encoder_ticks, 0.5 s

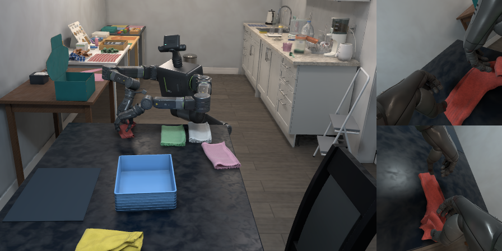R joints 110 25 -93 108 70 -81 77, 506 -18 804, -19 -3 -98, 97 14 -19, 41, tips 15 19 124, 21 75 125, 4 75 125, -13 75 122, -28 78 109. L joints 101 40 -88 91 85 -41 3, 636 83 812, 14 -16 -98, -65 73 -21, 29, tips 15 -25 124, 21 -69 125, 4 -69 125, -12 -69 122, -28 -71 109. Torso joints 133. Base. Camera 1905 1647 1632, -71 -60 -37, -65 76 2
3300,2328,988,3274,2840,1126,2925,41,15,19,124,21,75,125,4,75,125,-13,75,122,-28,78,109,3196,2507,1048,3081,3016,1581,2084,29,15,-25,124,21,-69,125,4,-69,125,-12,-69,122,-28,-71,109,133,0,0,2048

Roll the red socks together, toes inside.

3304,2340,986,3329,2803,1118,2971,58,15,11,124,21,83,125,4,83,125,-13,84,122,-28,86,110,3196,2507,1048,3081,3016,1581,2084,29,15,-25,124,21,-69,125,4,-69,125,-12,-69,122,-28,-71,109,133,0,0,2048
